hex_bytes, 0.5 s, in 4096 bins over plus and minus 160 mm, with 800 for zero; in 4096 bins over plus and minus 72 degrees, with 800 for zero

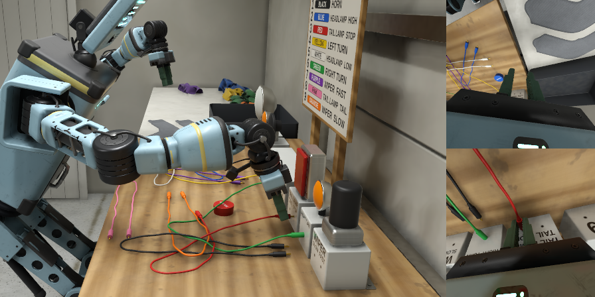R 156 474 1020, 35 94 4, -8 -1 100, 10. L -213 302 1845, 23 97 -12, 45 1 89, 26. Base. Camera 519, 1 30 96, 100 -3 0

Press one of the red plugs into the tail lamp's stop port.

7217FF851800800800FF1800800800800800800C2A800800800
